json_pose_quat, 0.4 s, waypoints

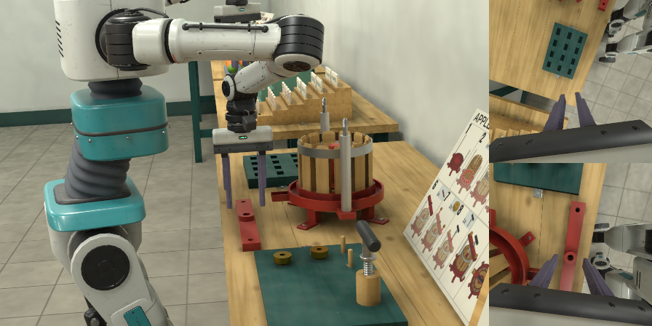R 290 -117 61, 0 0 -100, -97 24 0, 62. L 450 400 304, 0 0 -100, -97 -23 0, 25. Base. Camera -140 -1562 554, 28 93 -26, 95 -30 -5
{"right": {"position": [0.290, -0.117, 0.061], "rotation": [0.003, 0.617, -0.787, 0.000], "gripper": 0.062}, "left": {"position": [0.450, 0.400, 0.304], "rotation": [0.002, -0.785, 0.620, -0.001], "gripper": 0.025}, "base": [0.000, 0.000, 0.000]}

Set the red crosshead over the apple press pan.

{"right": {"position": [0.290, -0.119, 0.014], "rotation": [0.001, 0.617, -0.787, 0.000], "gripper": 0.061}}
